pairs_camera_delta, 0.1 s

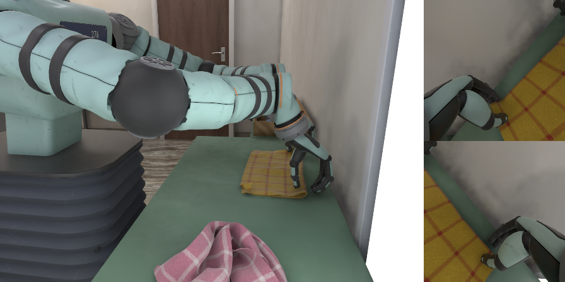R 192 88 652, -11 95 30, 99 14 -6, 23, tips 13 22 104, 18 57 105, 3 57 106. L 228 23 860, -10 94 31, -97 -17 18, 23, tips 12 -22 104, 18 -57 105, 4 -58 105. Base. Camera 297, -1 -96 -29

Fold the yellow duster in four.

R: position x=+0 y=-9 z=-3 rotation rx=-0.6 ry=+0.7 rz=-2.4 grip=+3 thumb thumb_x=+0 thumb_y=-2 thumb_z=+0 index index_x=+0 index_y=+1 index_z=+0 middle middle_x=+0 middle_y=+1 middle_z=+0 | L: position x=+0 y=-8 z=-3 rotation rx=-0.5 ry=+0.7 rz=-2.1 grip=+3 thumb thumb_x=+0 thumb_y=+2 thumb_z=+0 index index_x=+0 index_y=-1 index_z=+0 middle middle_x=+0 middle_y=-1 middle_z=+0 | base forward=+0 left=+0 turn_left=+0.0
